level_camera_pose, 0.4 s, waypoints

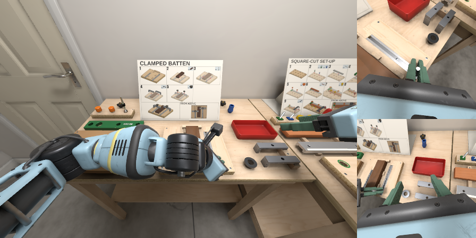R 341 231 256, -26 70 67, 93 0 37, 72. L 137 367 217, 62 71 33, 46 1 -89, 6. Base. Head 0 40. Camera 419, 0 64 77, 100 0 0
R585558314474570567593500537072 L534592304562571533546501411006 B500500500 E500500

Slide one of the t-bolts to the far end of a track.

L534595304562571533546501411000
